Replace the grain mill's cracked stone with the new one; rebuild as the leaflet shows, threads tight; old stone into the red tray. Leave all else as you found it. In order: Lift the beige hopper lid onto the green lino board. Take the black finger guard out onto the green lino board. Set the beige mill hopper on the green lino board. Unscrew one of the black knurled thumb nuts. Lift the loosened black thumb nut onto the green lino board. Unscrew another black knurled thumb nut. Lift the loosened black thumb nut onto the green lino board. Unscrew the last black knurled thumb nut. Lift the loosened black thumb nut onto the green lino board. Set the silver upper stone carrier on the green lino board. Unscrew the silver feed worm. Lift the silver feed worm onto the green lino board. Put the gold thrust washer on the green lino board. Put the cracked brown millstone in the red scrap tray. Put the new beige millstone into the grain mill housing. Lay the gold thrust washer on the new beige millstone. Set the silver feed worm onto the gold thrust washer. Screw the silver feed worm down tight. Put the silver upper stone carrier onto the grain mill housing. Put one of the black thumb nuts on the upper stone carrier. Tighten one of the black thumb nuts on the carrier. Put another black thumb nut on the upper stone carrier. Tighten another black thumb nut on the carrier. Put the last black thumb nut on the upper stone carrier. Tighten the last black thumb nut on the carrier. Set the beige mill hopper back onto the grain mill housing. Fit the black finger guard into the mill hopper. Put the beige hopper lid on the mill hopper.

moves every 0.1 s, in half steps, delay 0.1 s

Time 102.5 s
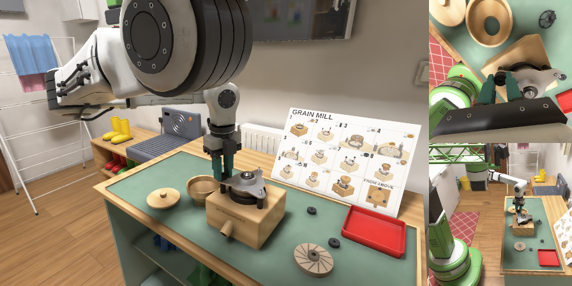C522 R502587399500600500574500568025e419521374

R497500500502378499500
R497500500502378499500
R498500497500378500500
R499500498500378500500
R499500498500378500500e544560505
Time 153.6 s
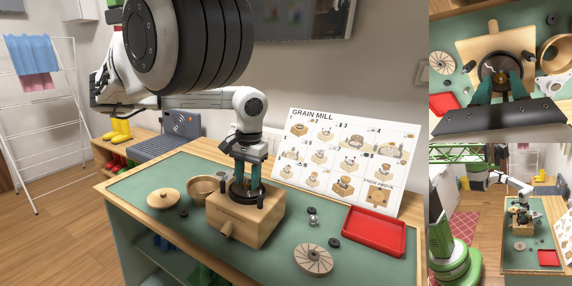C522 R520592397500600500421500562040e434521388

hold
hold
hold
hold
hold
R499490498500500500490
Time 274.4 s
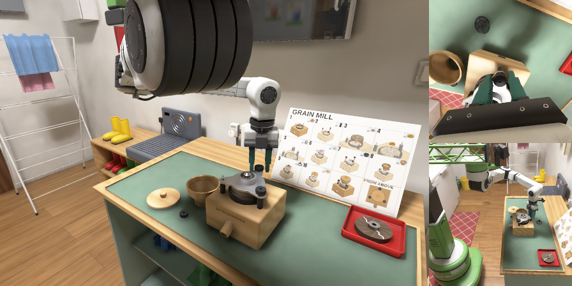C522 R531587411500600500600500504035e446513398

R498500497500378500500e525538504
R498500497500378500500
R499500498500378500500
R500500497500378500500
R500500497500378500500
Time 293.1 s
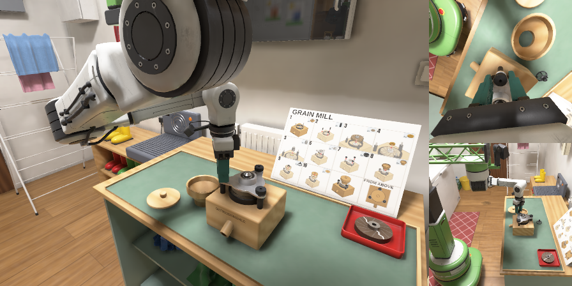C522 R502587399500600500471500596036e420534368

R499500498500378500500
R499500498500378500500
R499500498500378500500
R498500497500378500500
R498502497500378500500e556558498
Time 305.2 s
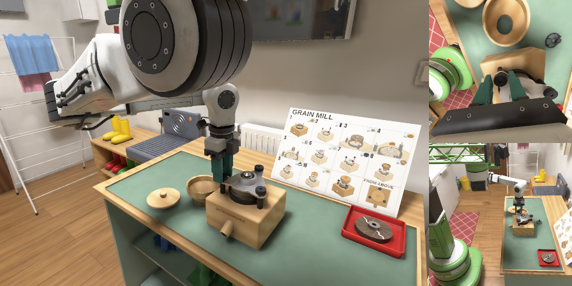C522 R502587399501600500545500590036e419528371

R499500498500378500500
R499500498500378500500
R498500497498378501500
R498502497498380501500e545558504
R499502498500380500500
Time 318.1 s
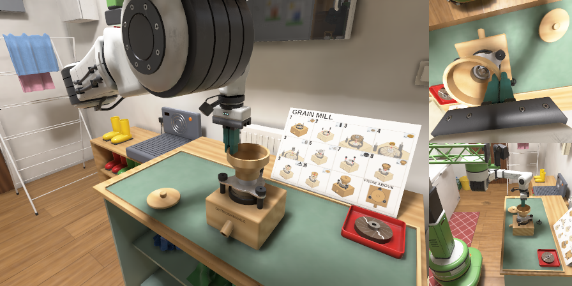C522 R509570405500600500422500562007e425516382

R499510498
R498510497
R498510497
R499508498
R499508498
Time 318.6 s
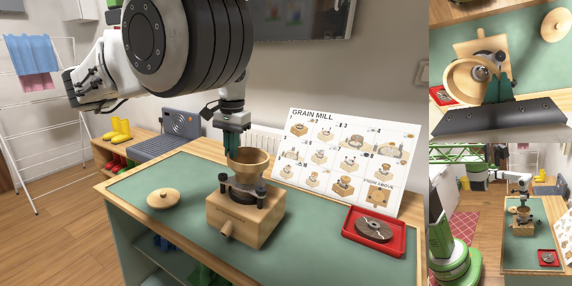C522 R509573405500600500422500562007e425518382

R499510498
R499510498
R499510498
R498508497
hold
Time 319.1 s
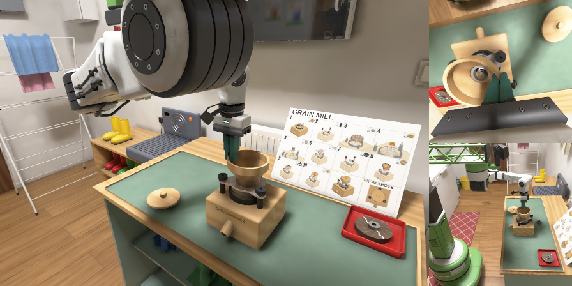C522 R509575405500600500422500562007e425519381

hold
R498502497
R498500497500500500518
hold
R499500498
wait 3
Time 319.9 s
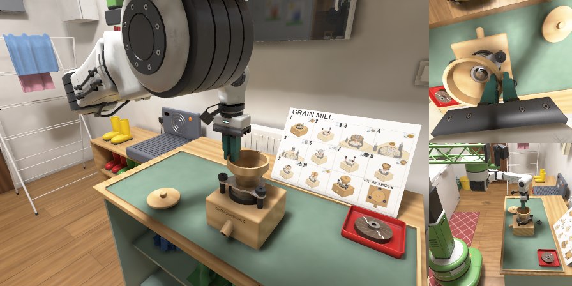C522 R509575405500600500421500562024e425519381

R499498498
R499492498
R498482497
R498462497
R501448504500500500507
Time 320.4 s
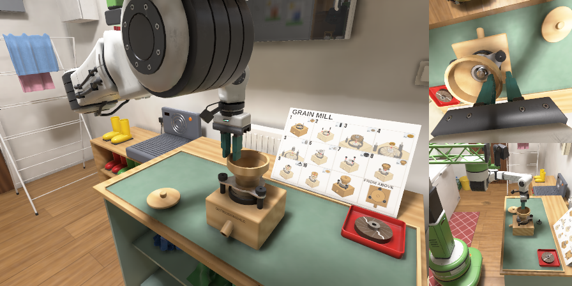C522 R509572405500600500422500562025e425517382

R514460532e549478548
R529486566e571484562
R542518589
R547544600
R547568600
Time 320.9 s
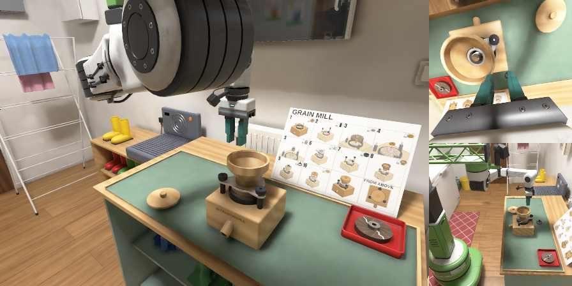C522 R516568420500600500421500562032e436514391

R541586592
R535602576e598548537
R527612560e594550529
R517610540
R507600520
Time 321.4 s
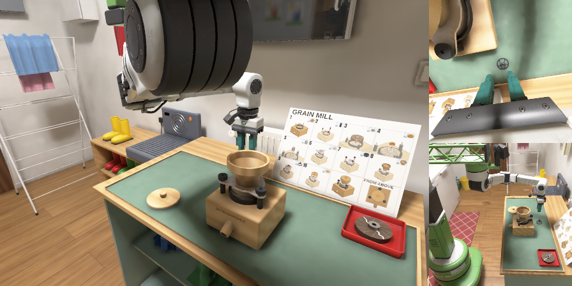C522 R526593441500600499421501562032e451524397

R502572506
R499542498
R496518498
R498508497
hold
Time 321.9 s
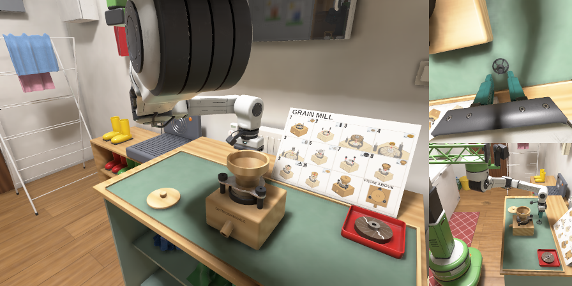C522 R527606443500600500422500562032e454530396

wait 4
R500498497
hold
hold
hold
R499520498
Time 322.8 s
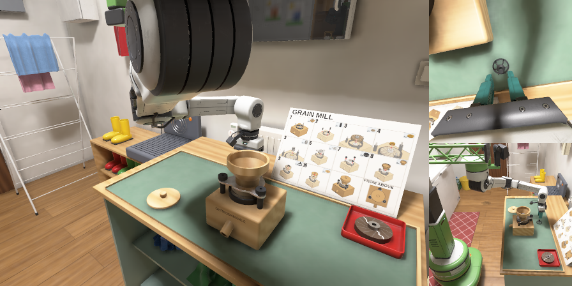C522 R527606443500600500422500562032e454530396

R500542500
R499552498e559528508
R499548498
R499532498
R500516497500500500476
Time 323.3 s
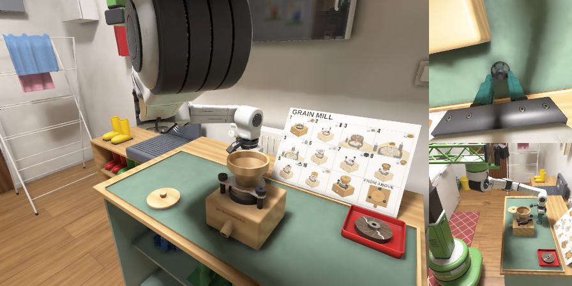C522 R527617443500600500422500562032e457535394

hold
hold
hold
hold
hold
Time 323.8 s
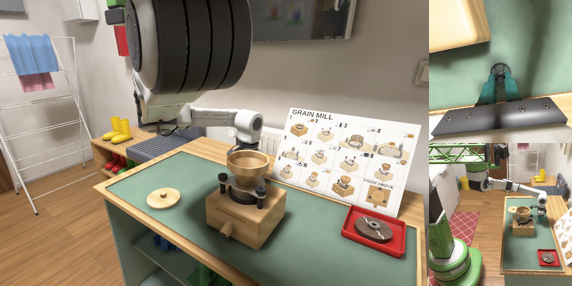C522 R527618443500600500422500562013e457535394

hold
hold
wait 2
R498474497
R498444497
R498412494
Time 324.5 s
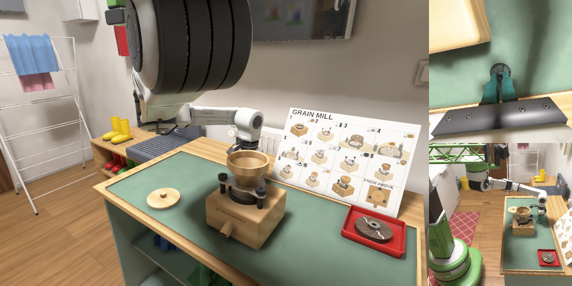C522 R527613443500600500421500562012e456533395

R499394486e514456525
R496378471e505448524
R492370456e499448518
R489372438e495452514
R488378424e496456511
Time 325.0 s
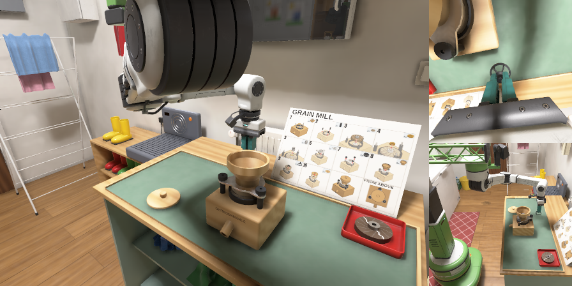C522 R526582434500600501422500562012e446518396

R486386411e496462508
R484394402e498464507
R483408390
R482426383
R482466393
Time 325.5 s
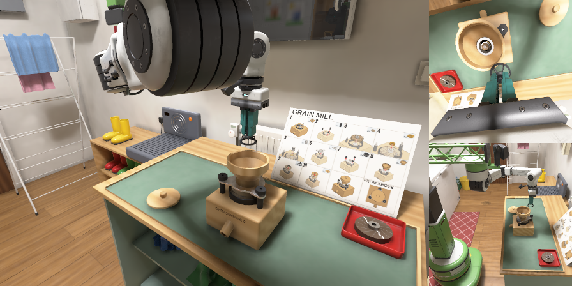C522 R521556408500600501422499562012e436508393

R488510414e509506506
R492560449e512510506
R497588480e520532507
R499586496e525548506
R499566496
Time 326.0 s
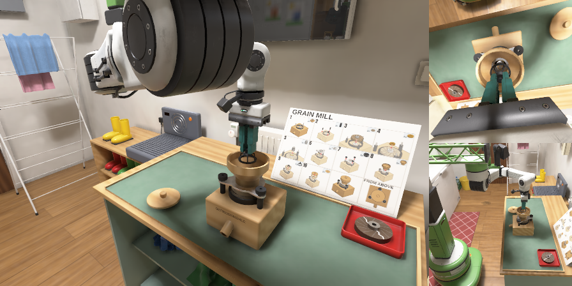C522 R520570397500600500422500562012e433512390

R498536497
R499516498
hold
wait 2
R499500498
R502504499
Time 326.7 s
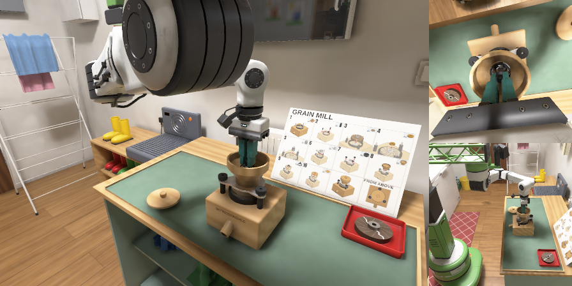C522 R519575397500600500422500562012e433515389

R502508499
R500510497
R499512498
R499512498
R499508498
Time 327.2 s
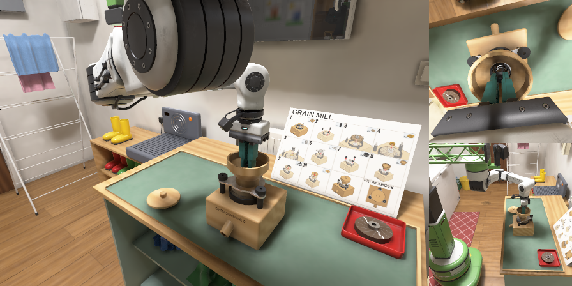C522 R520578397500600500422500562012e434517389

R498504497
hold
hold
R499500498
R499500498500500500520
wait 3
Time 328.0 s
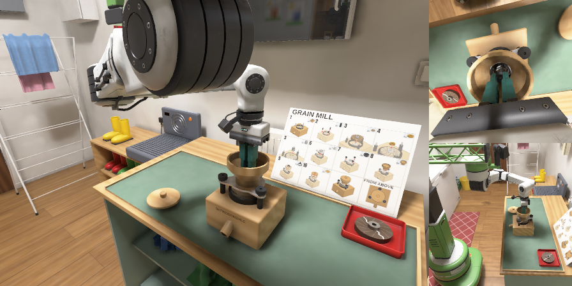C522 R520578397500600500422500562018e434517389

hold
hold
R498498497
R498486497
R499472498
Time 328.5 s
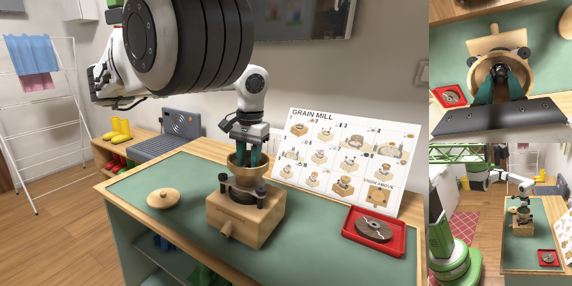C522 R520577397500600500422500562032e434516389

R499448498
R494432499500500500512
R472440509e503470510
R444464522e479482488
R412496536e452498463
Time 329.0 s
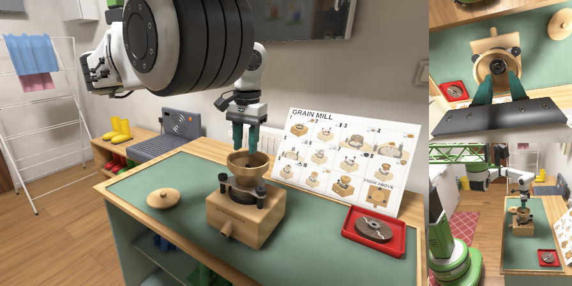C522 R514564399500600500422500562044e428508387

R392524543e443512448
R382544546e447522442
R382552546e463526450
R385558547e474528459
R388564544e483530468
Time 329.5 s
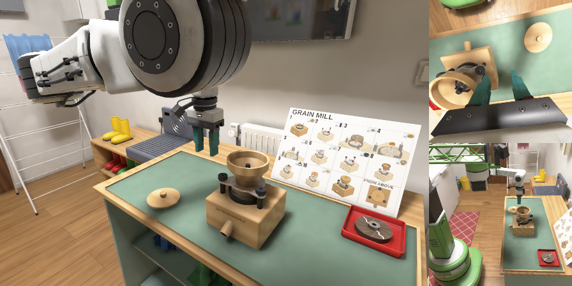C522 R485574412500600499422500562044e410511366

R390570543e494534479
R393572541e503534490
R397578540e510538500
R403582538e517542510
R423586530e524548519
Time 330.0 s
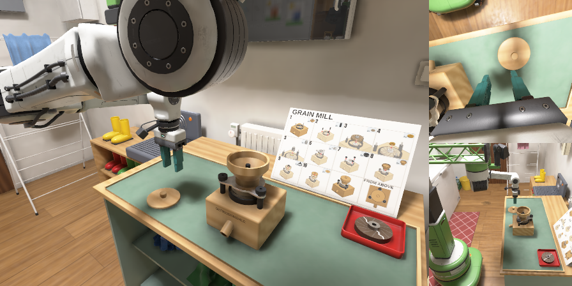C522 R458594423500600499422500562044e405519354

R444582522e530546530
R471560512e531538534
R492534503e528526537
R502516499e525518536
R500508500e524514535
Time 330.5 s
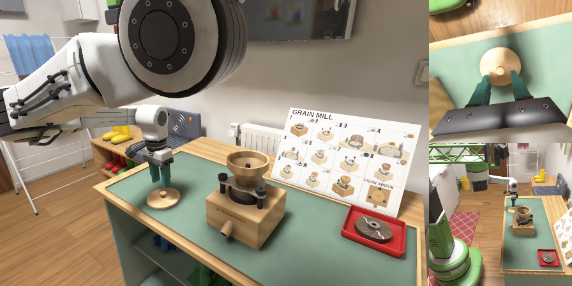C522 R451608426500600500422500562044e407525354

Re522510536
hold
hold
hold
hold
R499522498
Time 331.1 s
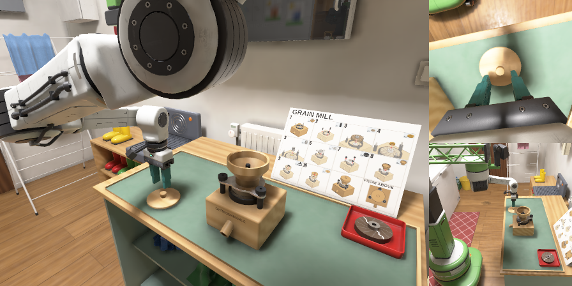C522 R451608427500600500422500562044e407525354

R500544497502500499500
R502554496
R499550496
R499534498
R499516498500500500471
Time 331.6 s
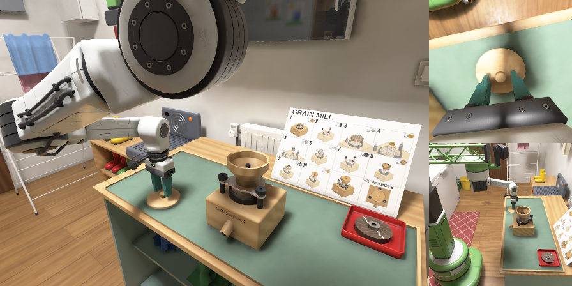C522 R451619426500600500422500562044e410532354

hold
R499502498
hold
hold
hold
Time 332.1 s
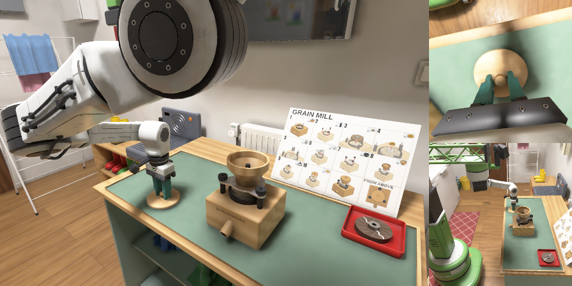C522 R451620427500600500422500562024e410532354

hold
hold
hold
R498500497500500500490
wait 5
R499490498
R499476498
R503444498e508476534
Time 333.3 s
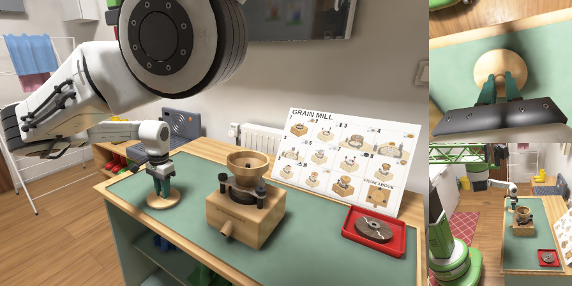C522 R451618426500600500422500562023e409531354

R508412494e501460534
R522388489e499452536
R537380482e503450540
R554380475e509452548
R567388470e518460557
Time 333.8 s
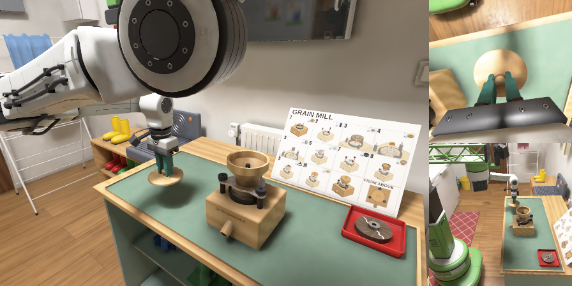C522 R459590423500600500422500562023e404516354

R582400463e526464568
R592410459e536470578
R601422454e547476590
R608430454
R613442450
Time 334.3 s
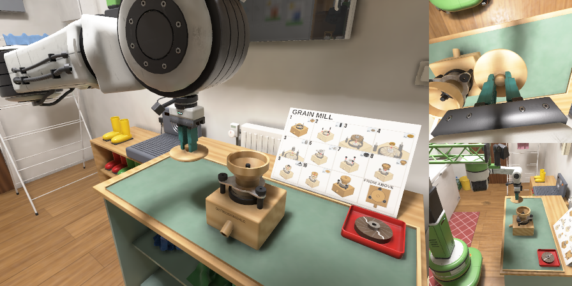C522 R483567412499600500422499562023e409506366

R616452448
R620464447
R619478448
R604502455
R580522463
